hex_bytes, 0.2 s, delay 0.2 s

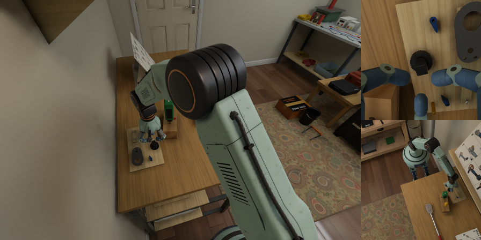R -130 617 438, 0 100 0, -93 0 37, 30, tips 0 -23 133, 19 11 133, -20 12 133. Base. Head -16 48. Camera 702, 0 74 67, 100 0 0

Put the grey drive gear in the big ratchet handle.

7FE8048AF7E68087E0CA3800800800800800800800800800800800800800800
